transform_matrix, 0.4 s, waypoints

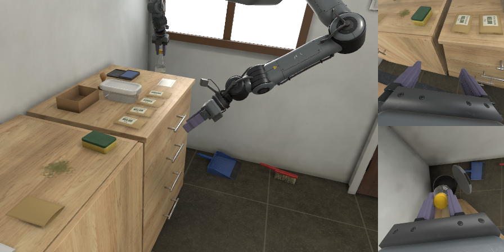R 55 -596 843, -22 -22 -95, -70 71 -1, 31. L 444 278 854, 66 -33 -67, -64 -71 -29, 94. Base. Camera 1012 1025 1356, -53 -70 -48, -82 57 8
right matrix: -0.681 -0.700 -0.217 0.055 -0.664 0.714 -0.220 -0.596 0.309 -0.005 -0.951 0.843; gripper: 0.031
left matrix: 0.383 -0.645 0.661 0.444 -0.626 -0.708 -0.327 0.278 0.679 -0.288 -0.675 0.854; gripper: 0.094
base: 0.000 0.000 0.000

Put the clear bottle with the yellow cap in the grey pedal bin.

right matrix: -0.680 -0.700 -0.218 0.054 -0.664 0.714 -0.220 -0.596 0.309 -0.005 -0.951 0.747; gripper: 0.028
left matrix: 0.383 -0.645 0.662 0.444 -0.626 -0.708 -0.328 0.277 0.680 -0.288 -0.675 0.757
